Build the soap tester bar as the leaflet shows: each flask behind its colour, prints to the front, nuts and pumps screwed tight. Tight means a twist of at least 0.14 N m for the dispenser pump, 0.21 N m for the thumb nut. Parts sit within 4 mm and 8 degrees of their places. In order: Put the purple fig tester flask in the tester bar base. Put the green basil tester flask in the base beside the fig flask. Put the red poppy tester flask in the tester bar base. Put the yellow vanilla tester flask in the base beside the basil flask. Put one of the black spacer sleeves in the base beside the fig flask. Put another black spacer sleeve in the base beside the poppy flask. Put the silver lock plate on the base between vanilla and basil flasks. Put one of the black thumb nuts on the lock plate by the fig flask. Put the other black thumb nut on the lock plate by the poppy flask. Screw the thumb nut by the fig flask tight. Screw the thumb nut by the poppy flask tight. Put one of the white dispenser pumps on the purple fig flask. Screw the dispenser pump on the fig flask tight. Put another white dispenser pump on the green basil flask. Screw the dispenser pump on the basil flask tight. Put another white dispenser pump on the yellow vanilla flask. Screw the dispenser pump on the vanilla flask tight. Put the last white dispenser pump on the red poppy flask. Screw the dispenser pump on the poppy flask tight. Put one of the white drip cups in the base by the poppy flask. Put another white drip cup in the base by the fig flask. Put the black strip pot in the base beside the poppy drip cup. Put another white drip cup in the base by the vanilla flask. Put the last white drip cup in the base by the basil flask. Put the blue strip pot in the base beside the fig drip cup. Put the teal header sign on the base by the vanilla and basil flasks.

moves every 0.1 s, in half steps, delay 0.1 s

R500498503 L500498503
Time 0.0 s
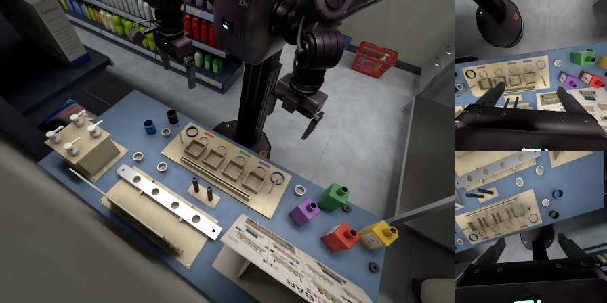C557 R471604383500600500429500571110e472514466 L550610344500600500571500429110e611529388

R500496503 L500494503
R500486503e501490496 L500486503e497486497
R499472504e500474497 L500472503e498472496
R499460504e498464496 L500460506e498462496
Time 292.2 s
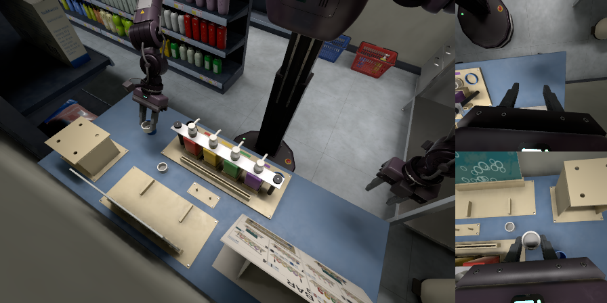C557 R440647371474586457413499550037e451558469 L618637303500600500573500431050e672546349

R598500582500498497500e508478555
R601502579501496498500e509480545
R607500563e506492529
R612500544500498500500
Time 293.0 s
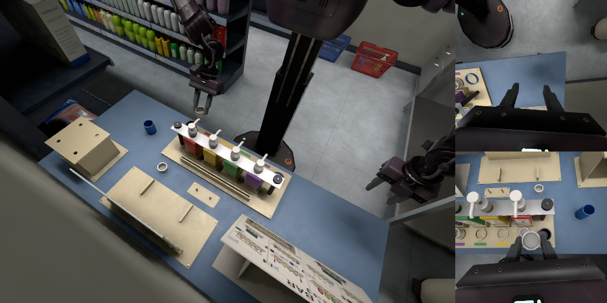C557 R486647386477587456411500546037e452559477 L618637303500600500573500432050e672547348

R577504413e521566368
R568516424500498500500e533556388
R550542448
R529568472500498500500
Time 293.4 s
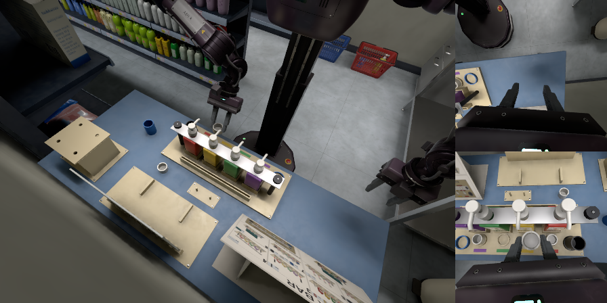C557 R503650368477587456411500545037e457573450 L618638303500600500573500431050e672547348

R511580491
R500580500498498499500e506502484
R497562503e503498484
R496540502
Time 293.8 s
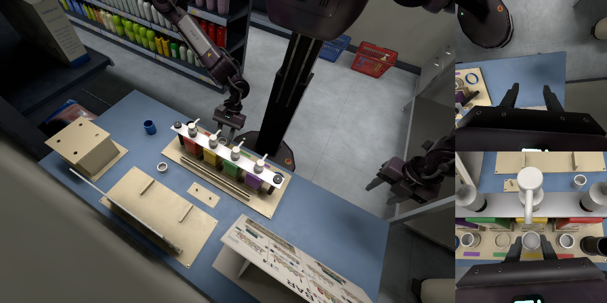C557 R505667365478587456411500545037e461578444 L618637303500600500573500431050e672546349

R499528504500498500500
R498522506
hold
R499504504
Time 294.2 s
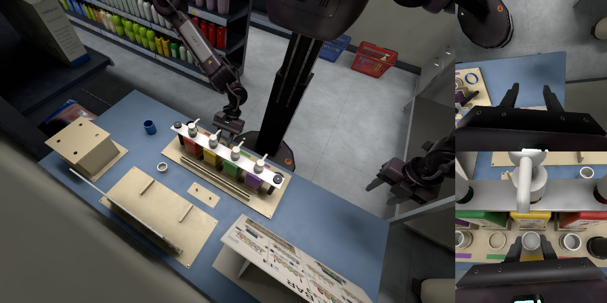C557 R505673365478587456410500544037e461578442 L619638303500600500573500431050e672546348

hold
hold
R499498502
hold
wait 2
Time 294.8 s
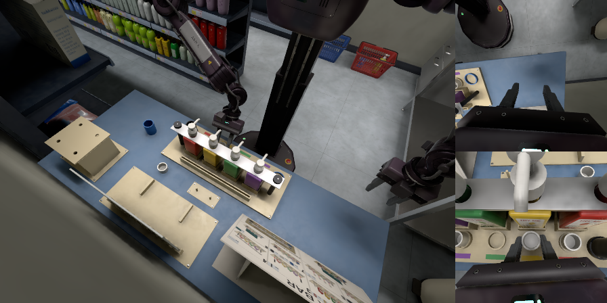C557 R505673365478587456410500544037e461578442 L619638303500600500573500431050e672546348

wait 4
R499508504
R499516504
R499522504
R500522503498500499513
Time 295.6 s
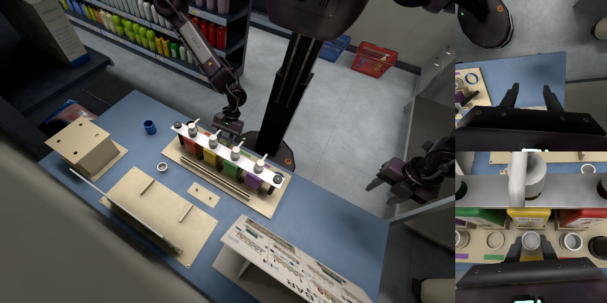C557 R505675366478587456410500544037e462579442 L619638303500600500573500431050e672546348

R500514503
hold
hold
hold
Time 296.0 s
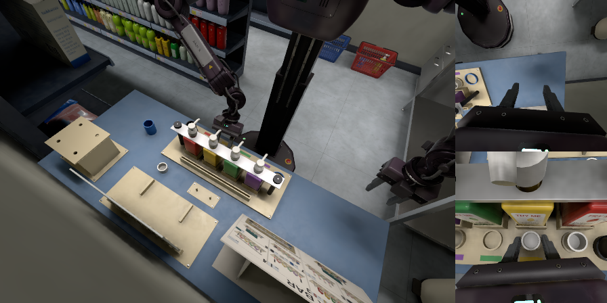C557 R505678366479587455410500544050e463580441 L619638303500600500573500431050e672546348

hold
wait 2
R500476503
R500452503e489488506
R499432502e488486511
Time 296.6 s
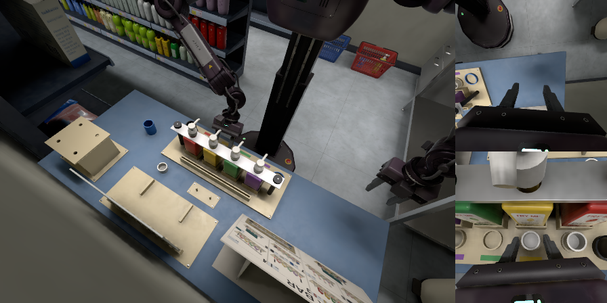C557 R505676366479587455410501544050e462579442 L619638303500600500573500431050e672546348

R499418502e488488516
R500398503e494492516
R499384502e499498504 L500498503
R495386496502498501500e500498487
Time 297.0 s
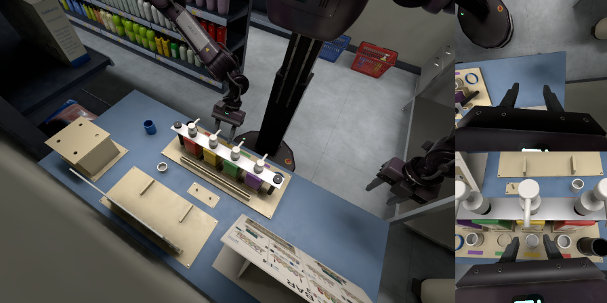C557 R505658366479587455410501544050e459576446 L618637303500600500573500432050e672547349

R488396490502492501500e498486477
R474422469502480501500
R456452447502466501503
R437478435500452500500
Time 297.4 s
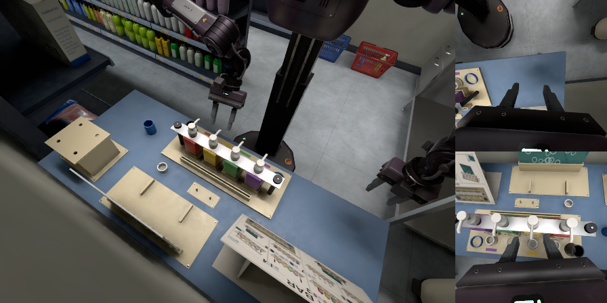C557 R502636362482587454407500536050e457572444 L619638303500600500573500432050e672547348

R420492434498440499504
R404496449498436499500
R391496467498434499500
R385496483498434499500
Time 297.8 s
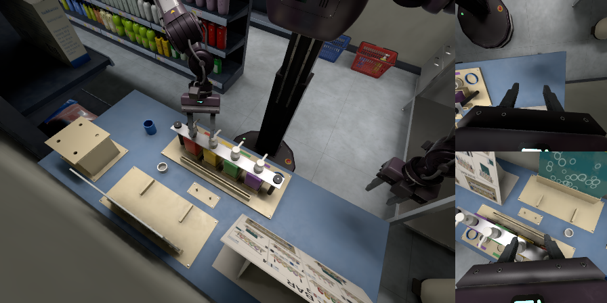C557 R486634348502587451400500495054e453565451 L618637303500600500573500431050e672547349

R386500491497436500500
R393516495499442502500e501476453
R405532494500448500500e510478424
R426558494500460500500e522494413
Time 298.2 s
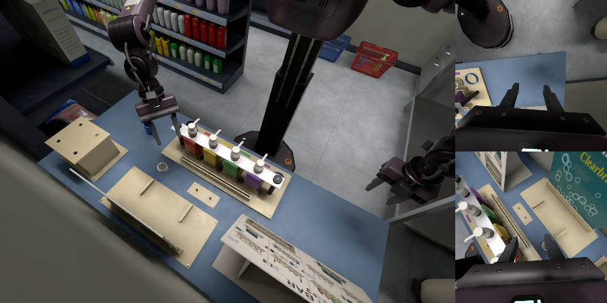C557 R461635345525587457413500450054e452559448 L618637303500600500573500431050e672546349

R450586499500472500500e535514414
R473606503499486502500
R490612505
R500602506
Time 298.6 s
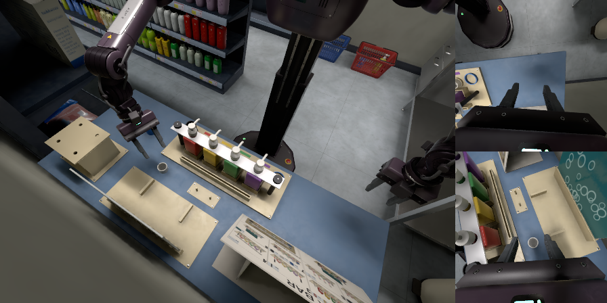C557 R449652344535587464427501432054e458562431 L618638303500600500573500431050e672546349

R502580504
R502556504e547530451
R502534504e537520463
R502514504e525512477
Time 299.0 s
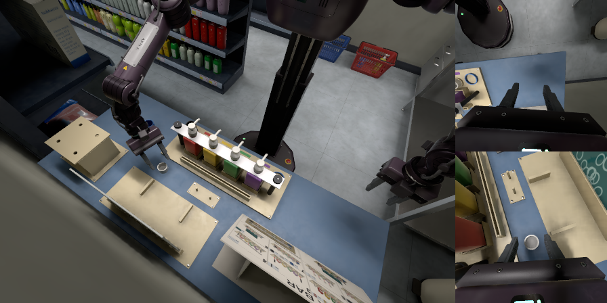C557 R449671344534587464427501432054e468571420 L619637303500600500573500432050e672546349

Re513506488
R502498507
R502498507500500500500
hold
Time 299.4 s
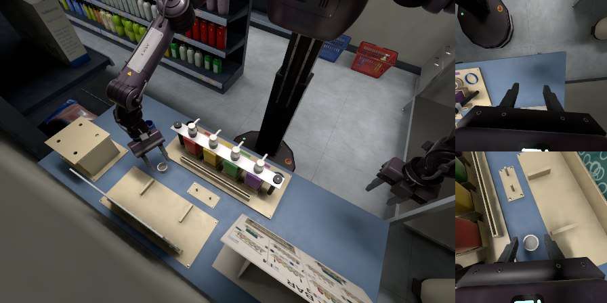C557 R449673343534587464427500432054e470572418 L619638303500600500573500431050e672546349

hold
hold
hold
R503496508
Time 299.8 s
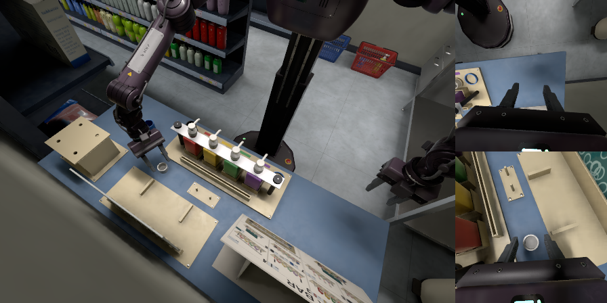C557 R449673343534587464427500432054e471572418 L619638303500600500573500431050e672546349

R505496510
R505496510
hold
hold
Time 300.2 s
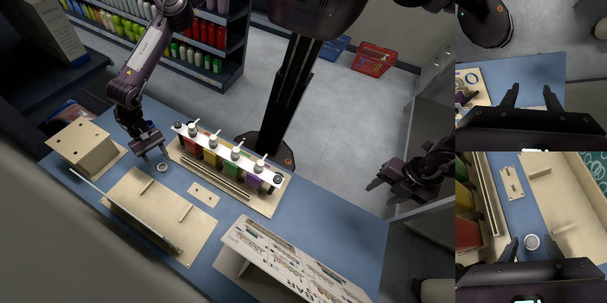C557 R449673344534587464427500432054e469572419 L619637303500600500573500431050e672546349

hold
R502514507
R499530510e536522473
R502532507e535526478
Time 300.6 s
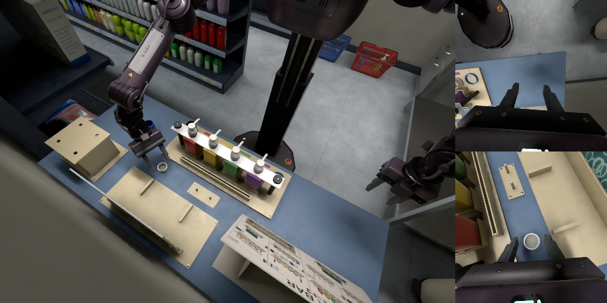C557 R449675344534587464427500432054e471573418 L619637303500600500573500432050e672546349

R500526506500500500460e531524485
R503514505499500502460e517514493
R503502505499500502460e503504500
Re499502502
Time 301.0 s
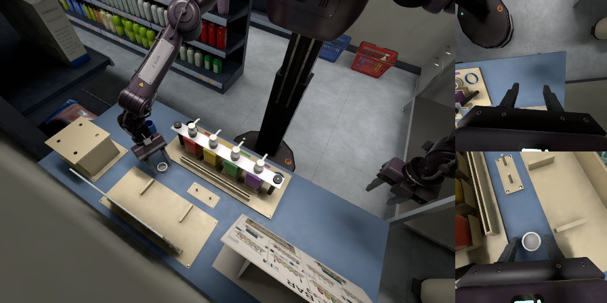C557 R449680344534587464427500432052e476577415 L619638303500600500573500431050e672546349

R503496505500500500460
R503496505500500500490
R503496505500500500490
R503496505500500500490
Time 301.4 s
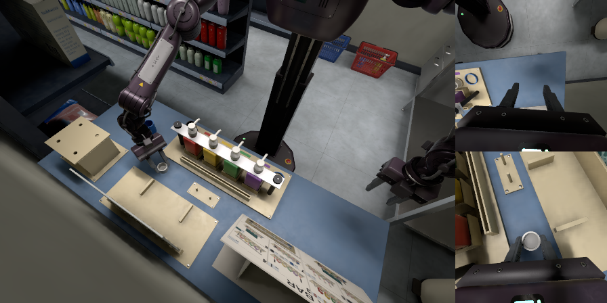C557 R448680344534587464427500432037e476577415 L619638303500600500573500431050e672547349

R505496507
hold
hold
hold
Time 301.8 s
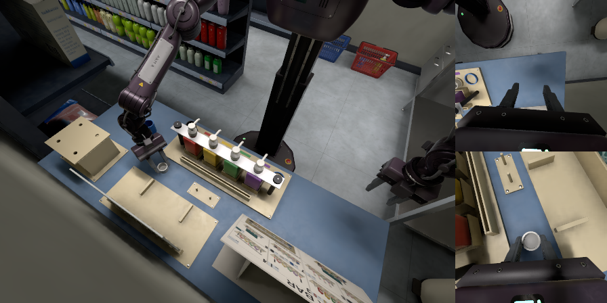C557 R449680344534587464427500432037e476577416 L619638303500600500573500431050e672547349

hold
R502472510
R502444513498502499500
R500412518
R503392527500502500500
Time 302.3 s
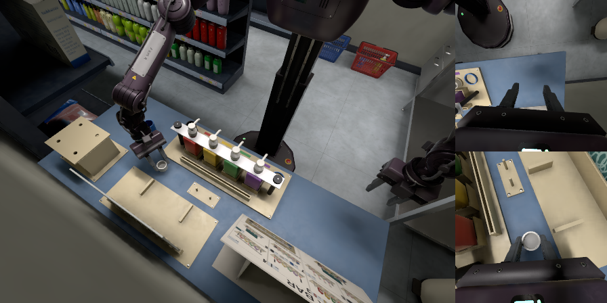C557 R449675345533587463426500432037e468572421 L619638303500600500573500431050e672547349

R507382532500508500500
R514388539500514497500
R526410549500526497500
R536434560501538498500e486502615
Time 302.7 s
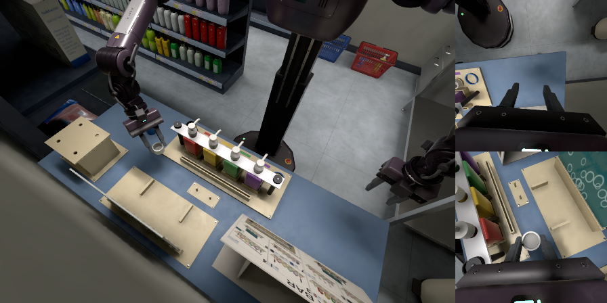C557 R450651351531587461422500437037e453561444 L618637303500600500573500432050e672546349

R545452570501548498500
R556464582498554499500
R573478587498554499500
R586494584498548499500
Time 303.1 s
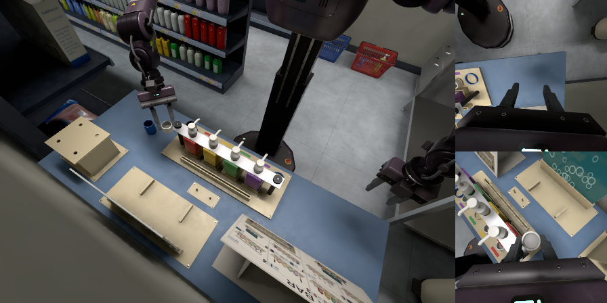C557 R459640366516587453405500468037e451559471 L618637303500600500573500431050e672546349

R593514570498546499500
R597534552500548500500
R596552533500550500500
R592568510500554500500
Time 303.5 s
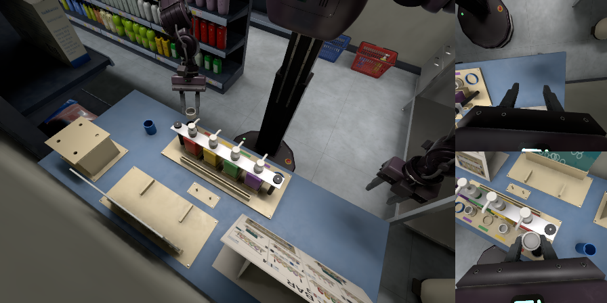C557 R479642382497587450400500505037e454557483 L619637303500600500573500432050e672547348

R590572490500550500500e522598429
R590566475500536500500e532600420
R593556459500518500500e541592416
R597544446500502500500e545576414
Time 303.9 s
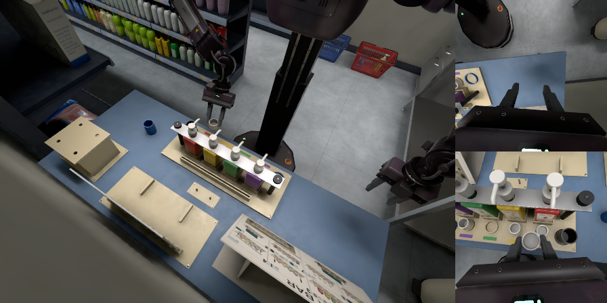C557 R499657380481587454408500539037e458577470 L618638303500600500573500431050e672547348

R590532430500492500500
R573524418500490500500
R557516422498492499500
R538510438498494499500
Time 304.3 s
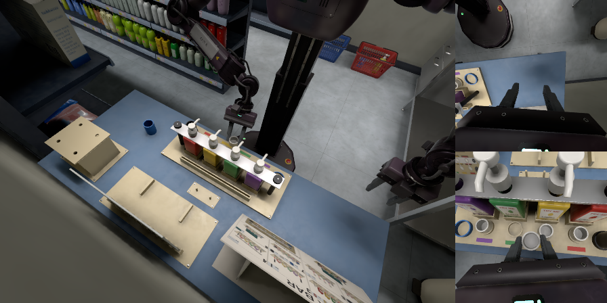C557 R518666365481587454407500537037e470592452 L619638303500600500573500432050e672546348

R522510459
R510514482
R503520497
R497522503
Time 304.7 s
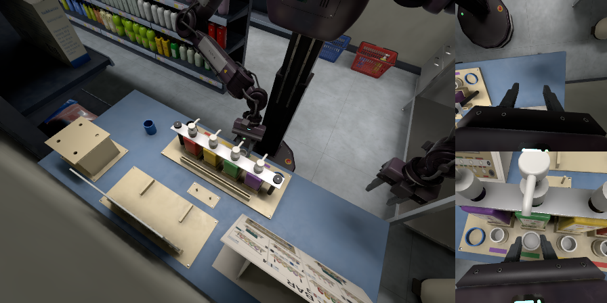C557 R525669354483587454406500535037e476596444 L619638303500600500573500431050e672546348

R497518503e499496486
Re499496489
R499500502
hold
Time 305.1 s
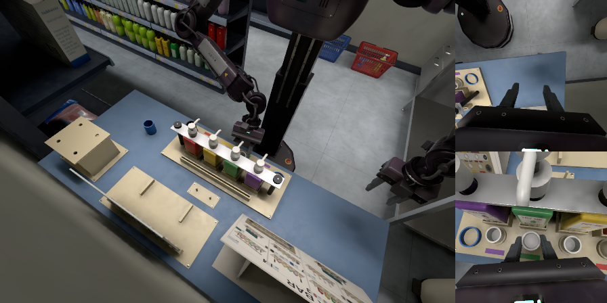C557 R524673354483587453406500535037e476595442 L619638303500600500573500431050e672547348

hold
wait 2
R497500500
R497502500
hold
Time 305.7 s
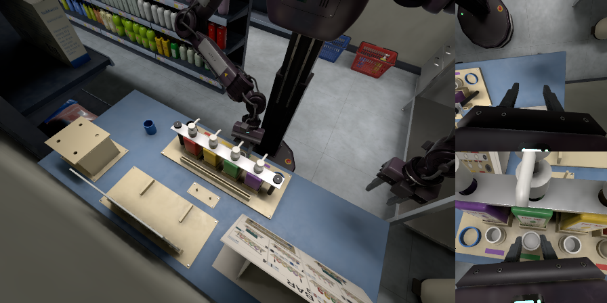C557 R524673354483587454406500535037e476595442 L619638303500600500573500432050e672546348

hold
hold
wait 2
R499506502
R500514500
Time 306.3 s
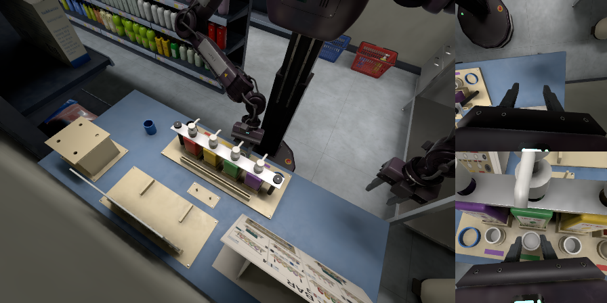C557 R524673354483587453406500535037e476595442 L619638303500600500573500431050e672546348

R500520500
R499520502500500500513
R499512502
R500504503
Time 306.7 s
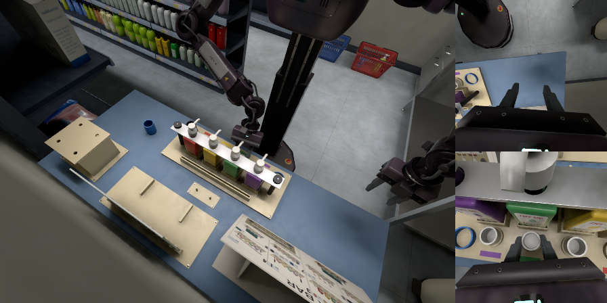C557 R524677353483587454406500535037e477595441 L619638303500600500573500431050e672546348

hold
hold
hold
R499476502
R497454503
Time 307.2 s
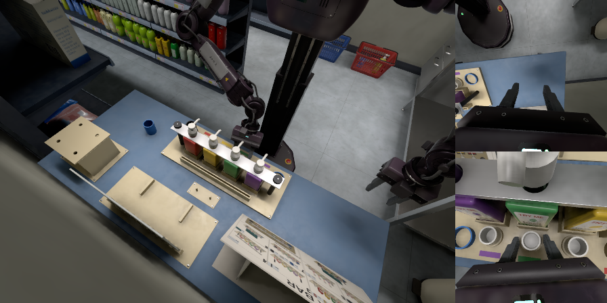C557 R524677354483587454406500535050e477595440 L619638303500600500573500431050e672546348

R496448507
R497452513500500500503
R482466530
R467482551500498500504e465476538
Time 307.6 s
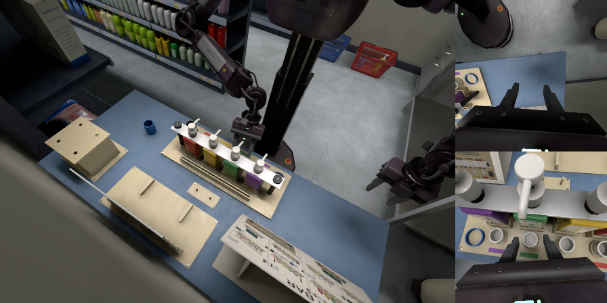C557 R523666355483587453406500535050e475596444 L619638303500600500573500431050e672546348

R449492572
R436494587
R422494591500498500500
R411492582499498502503e451426579
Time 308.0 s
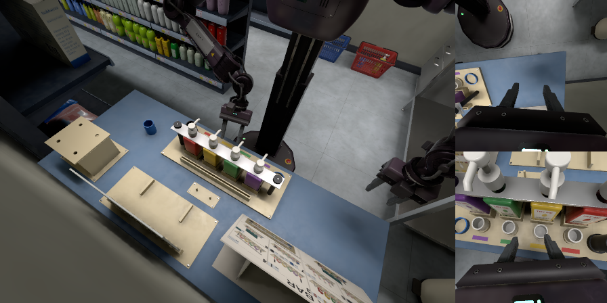C557 R511665371484587454406500534054e465587457 L618638303500600500573500431050e672546348

R402492568499498502500e460424574
R394492556500498500500e472428569
R388494541e480434560
R383492529500498500500
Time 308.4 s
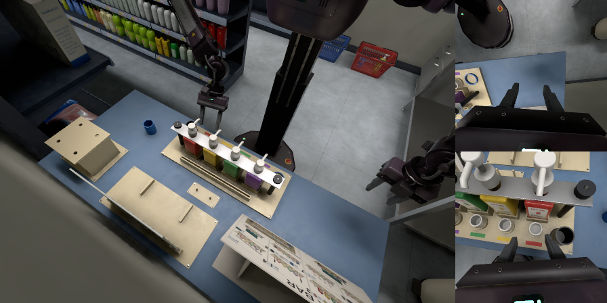C557 R489663385484587453405500532057e456571474 L619638303500600500573500432050e672547348

R380492520
R379492512500498500504
R380492510
R380492510500498500500
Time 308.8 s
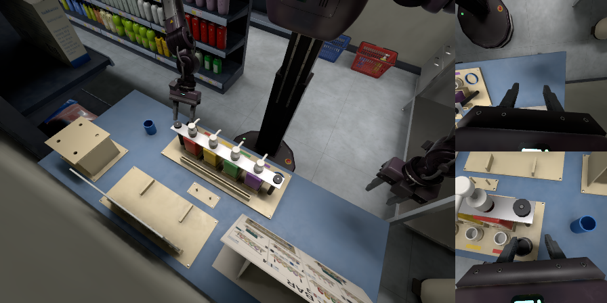C557 R462661388485587453405500531057e454560483 L618637303500600500573500431050e672547348

R380490510
R386490510500498500500
R404494510
R425496507
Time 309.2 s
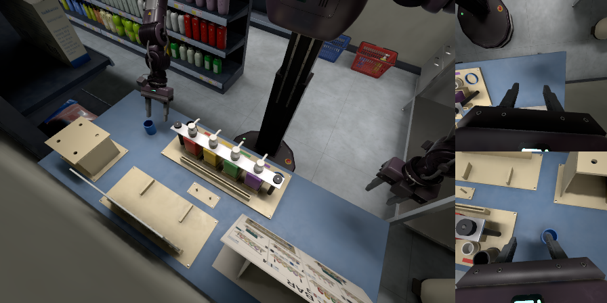C557 R436660390486587453404500529061e454556485 L618637303500600500573500431050e672546348

R458508506
R482518503
R496524502
R499522502
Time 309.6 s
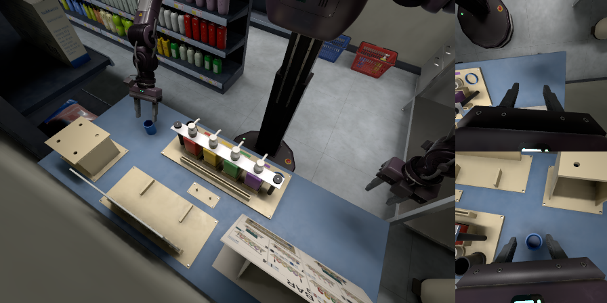C557 R428662390486587453404501529061e454557483 L618637303500600500573500431050e672546348

R500514503
hold
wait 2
R502498501
hold
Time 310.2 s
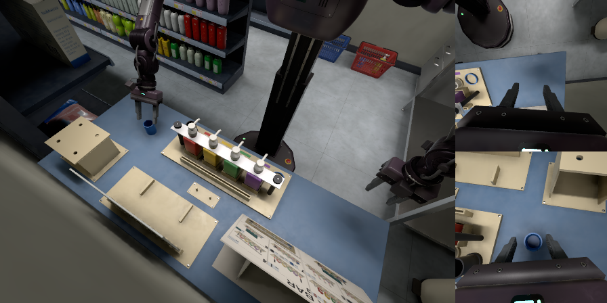C557 R428665391486587453404500529061e454559482 L618637303500600500573500431050e672546348

R501498498
Re497496492
hold
hold
R503498503500498500500
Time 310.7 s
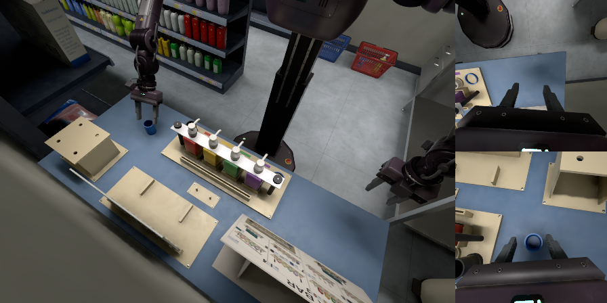C557 R428665390485587453404500529061e453558482 L618637303500600500573500432050e672546348

R502502504
R497518503
R493536505
R496542505
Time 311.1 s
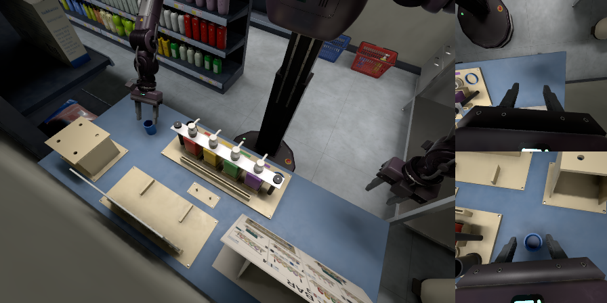C557 R428667390486587452404500529061e453559481 L618637303500600500573500431050e672546348

R499538502500500500460
R502522501500500500460
R502504501499500502460
hold
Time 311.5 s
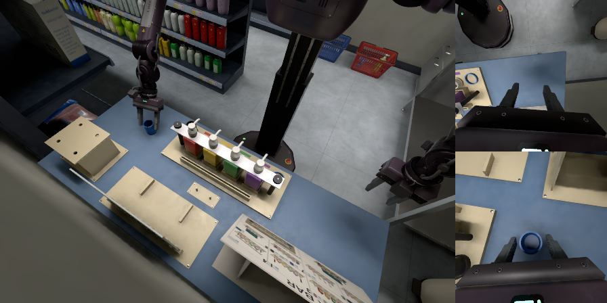C557 R427675391486587453404500529061e454563478 L618637303500600500573500431050e672546348

R503498503500500500460
R502498501500500500460
R500498500500500500490
R500498500500500500490
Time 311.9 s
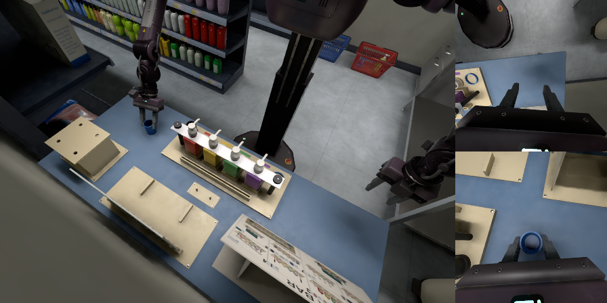C557 R427674391486587452404500529042e454563478 L618637303500600500573500432050e672546349

R500498503500500500490
hold
hold
R502500501
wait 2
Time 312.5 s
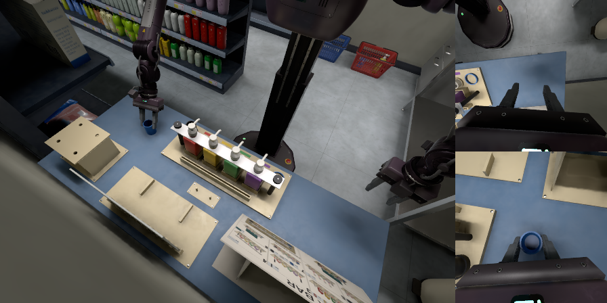C557 R427674391486587452404500528042e454563478 L618637303500600500573500431050e672546348

R506476500
R517450496
R536428492500502500500
R563418491
